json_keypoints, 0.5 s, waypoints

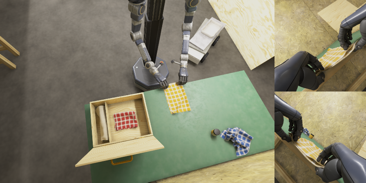R 540 -49 851, 62 27 -74, 68 30 67, 12, tips 16 39 122, 21 64 124, 4 66 124, -13 64 122, -28 66 109. L 539 84 852, 63 -23 -74, -69 26 -68, 5, tips 16 -42 121, 21 -61 125, 4 -62 124, -12 -60 122, -28 -62 109. Base. Camera 1033 -413 2060, -38 8 -92, 21 98 0
{"right": {"points": [466.3, -81.3, 939.5, 529.7, -53.6, 840.2, 551.1, -44.2, 861.6], "thumb": [15.7, 38.5, 121.5], "index": [21.0, 64.5, 124.5], "middle": [4.1, 65.8, 124.3], "ring": [-12.6, 63.9, 121.7], "little": [-27.8, 65.7, 109.0]}, "left": {"points": [463.3, 112.0, 940.9, 530.6, 87.4, 843.9, 548.2, 80.9, 861.0], "thumb": [15.9, -41.5, 121.2], "index": [20.9, -61.3, 124.5], "middle": [4.0, -62.5, 124.1], "ring": [-12.3, -59.5, 121.6], "little": [-27.9, -61.6, 109.3]}, "base": [0.0, 0.0, 0.000]}

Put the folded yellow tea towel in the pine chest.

{"right": {"points": [462.7, -81.6, 937.5, 532.3, -51.6, 843.9, 545.5, -45.8, 857.7], "thumb": [17.2, 51.3, 117.3], "index": [21.0, 55.6, 122.4], "middle": [4.1, 60.9, 123.1], "ring": [-12.6, 61.3, 121.7], "little": [-27.8, 63.1, 108.9]}, "left": {"points": [459.5, 112.4, 937.2, 531.5, 86.4, 844.2, 544.9, 81.4, 858.1], "thumb": [16.4, -46.9, 120.0], "index": [20.2, -53.0, 122.1], "middle": [4.0, -60.0, 123.2], "ring": [-12.3, -58.1, 121.5], "little": [-27.9, -58.8, 109.3]}}
